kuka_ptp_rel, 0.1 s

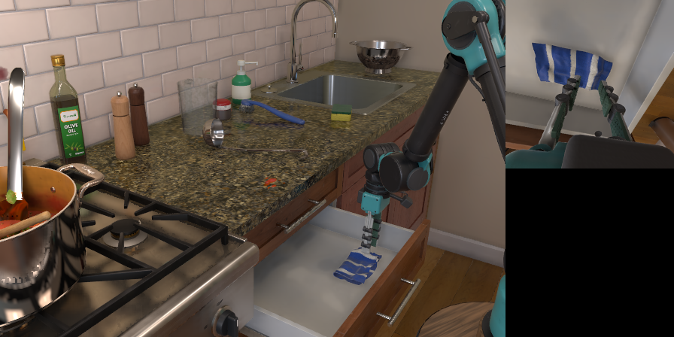R joints 11 37 156 2 90 -35, 727 -129 680, 0 4 -100, 41 -91 -3, 38. Camera -126 761 1414, 79 -47 -39, -51 -86 0

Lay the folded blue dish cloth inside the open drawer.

PTP_REL {A1 -0.17, A2 1.03, A3 0.46, A4 0.00, A5 0.00, A6 0.17}
